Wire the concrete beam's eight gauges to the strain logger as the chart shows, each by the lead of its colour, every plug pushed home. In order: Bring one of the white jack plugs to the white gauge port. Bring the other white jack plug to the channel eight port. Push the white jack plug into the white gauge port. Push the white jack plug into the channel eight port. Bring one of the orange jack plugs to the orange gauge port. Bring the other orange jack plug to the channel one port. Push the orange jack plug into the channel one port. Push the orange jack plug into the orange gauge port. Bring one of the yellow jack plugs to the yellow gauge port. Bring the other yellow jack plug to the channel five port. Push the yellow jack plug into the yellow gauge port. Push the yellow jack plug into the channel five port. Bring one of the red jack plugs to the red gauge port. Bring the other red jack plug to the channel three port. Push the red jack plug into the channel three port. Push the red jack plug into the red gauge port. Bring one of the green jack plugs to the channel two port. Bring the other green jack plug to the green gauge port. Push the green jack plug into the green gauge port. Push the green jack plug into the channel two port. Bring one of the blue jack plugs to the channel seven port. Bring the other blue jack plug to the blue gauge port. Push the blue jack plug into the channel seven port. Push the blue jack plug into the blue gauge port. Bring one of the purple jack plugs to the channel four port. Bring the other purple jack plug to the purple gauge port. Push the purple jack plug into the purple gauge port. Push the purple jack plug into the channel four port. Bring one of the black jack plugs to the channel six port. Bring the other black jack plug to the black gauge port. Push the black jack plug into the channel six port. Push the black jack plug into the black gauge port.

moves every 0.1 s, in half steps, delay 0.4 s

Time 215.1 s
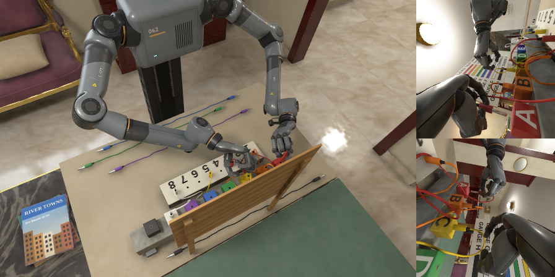C559 R543711342530542414594473520013t517526608i526567609m506544575r487541567e420668373 L581716360519538410567562540000t508464607i524447611m506454563r486456556e582695499

L500506500501500501500
L500510500
L500514500
L500516500t509487494i499513491m500501501r500501500
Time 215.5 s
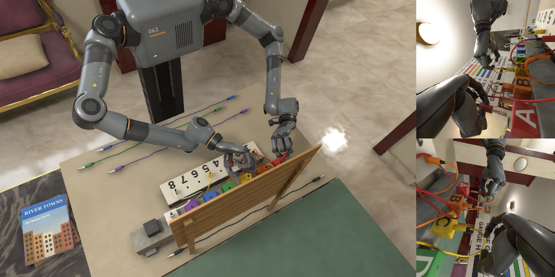C559 R543711342530542414594473520013t517526608i526567609m506544575r487541567e420668373 L581716360519538409567563540000t508464607i524447611m506454563r486456556e582696499

L500518500
L499518501
L499518501
L500520500
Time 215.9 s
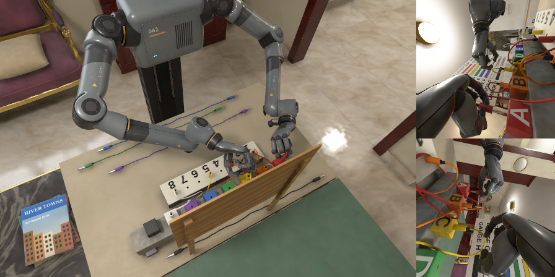C559 R543711342530542414594473520013t517526608i526567609m506544575r487541567e420668373 L581719360519539410566563541000t508464607i524447611m506454563r486456556e582696499

L501520501t510485493i499515489
L501516499t510483491i498517487
L500512500t511481490i499519485
L501510501t511479488i498521483
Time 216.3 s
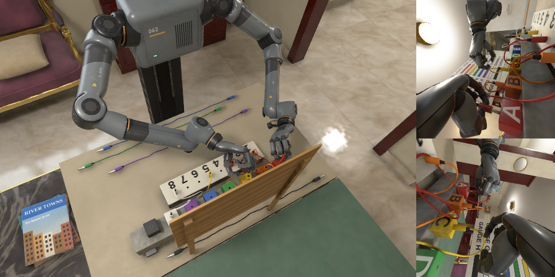C559 R543711342530542414594473520013t517526608i526567609m506544575r487541567e420668373 L581722360519538410566563540000t508464607i524447611m506455563r486457556e581698498

L501510501t512478487i498523481
Lt513477486i498524479
Lt510482491i498519486
Lt504494498i500507496
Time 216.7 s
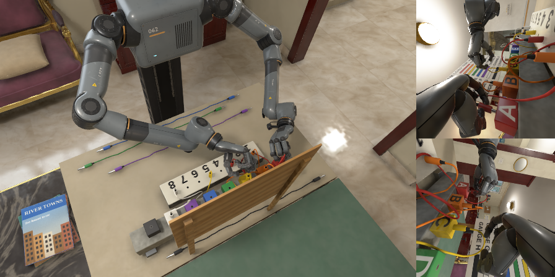C559 R543711342530542414594473520013t517526608i526567609m506544575r487541567e420668373 L581723360518538409566563540000t507463606i524447611m506455563r486457556e581698498

L501508501t500501500i500499500
L501504501t500502500i500499500
L503502500t501503500i500499500
L501496499501502496500t501503500i500498499
L501492499502504491500t502506501i500493499m500500502r500501502
L501490499503506487500t505509501i501489498m500501506r500501505
